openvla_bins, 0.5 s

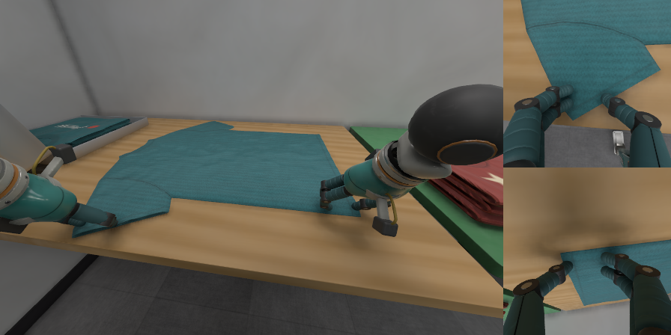R 191 74 373, -1 48 88, -98 -16 7, 41, tips 0 -30 146, 12 28 146, -12 28 146. L -294 96 335, -3 48 88, 98 18 -7, 40, tips 0 29 145, 12 -28 146, -12 -28 146. Base. Head 8 30. Camera 271, 0 -87 -50

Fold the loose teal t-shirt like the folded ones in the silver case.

124 127 128 129 127 131 53 128 131 128 128 124 128 128 123 128 130 128 128 128 127 131 52 128 124 127 128 132 128 128 132 128 128 128 128 128 128
